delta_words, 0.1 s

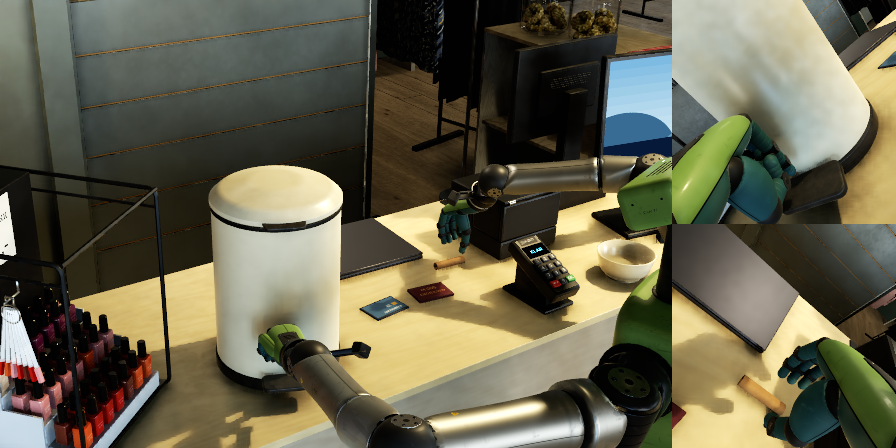R 294 998 2008, 1 100 0, -54 0 84, 44, tips 15 17 124, 21 77 125, 4 77 125, -12 77 122, -28 80 109. L -79 979 1462, -16 88 44, 30 47 -83, 0, tips 21 -44 80, 18 -47 124, 6 -44 74, -10 -41 67, -22 -38 59. Camera 1063, 1 43 90, 100 -1 0

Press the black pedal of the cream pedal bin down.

R down 2 tipaway 0 open 1t500500500i500500500m500500500r500500500l500500500 L left 1 down 2 away 1 tipaway 0t501499501i500499501m500500500r500500501l500500500
